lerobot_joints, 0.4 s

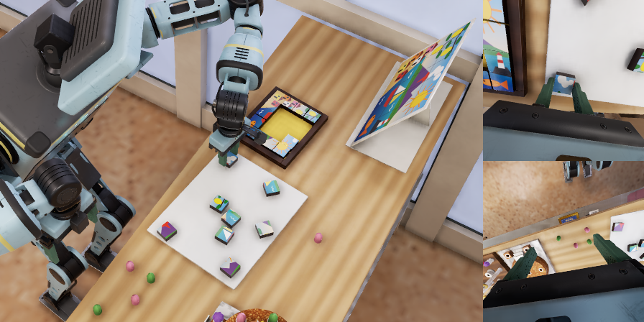R joints 152 58 -91 127 -59 101 -109, 357 -244 224, 0 0 -100, 0 100 0, 110. L joints 137 54 -114 123 -85 77 62, 425 242 31, -1 0 -100, -8 -100 0, 35. Torso joints 380. Base. Camera 1023 -700 1579, -29 50 -81, 82 57 5
{"right_j1.pos": 152.2, "right_j2.pos": 58.2, "right_j3.pos": -91.2, "right_j4.pos": 127.0, "right_j5.pos": -59.4, "right_j6.pos": 100.6, "right_j7.pos": -108.5, "right_grip.pos": 100, "left_j1.pos": 137.1, "left_j2.pos": 53.9, "left_j3.pos": -113.8, "left_j4.pos": 123.1, "left_j5.pos": -85.3, "left_j6.pos": 76.9, "left_j7.pos": 61.6, "left_grip.pos": 32, "t1.pos": 379.5, "forward.pos": 0.0, "left.pos": 0.0, "turn_left.pos": 0.0}

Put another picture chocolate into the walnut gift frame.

{"right_j1.pos": 152.2, "right_j2.pos": 58.2, "right_j3.pos": -91.2, "right_j4.pos": 126.9, "right_j5.pos": -59.4, "right_j6.pos": 100.6, "right_j7.pos": -108.5, "right_grip.pos": 100, "left_j1.pos": 140.0, "left_j2.pos": 57.4, "left_j3.pos": -111.2, "left_j4.pos": 119.2, "left_j5.pos": -81.3, "left_j6.pos": 82.0, "left_j7.pos": 49.4, "left_grip.pos": 27, "t1.pos": 379.6, "forward.pos": 0.0, "left.pos": 0.1, "turn_left.pos": 0.0}
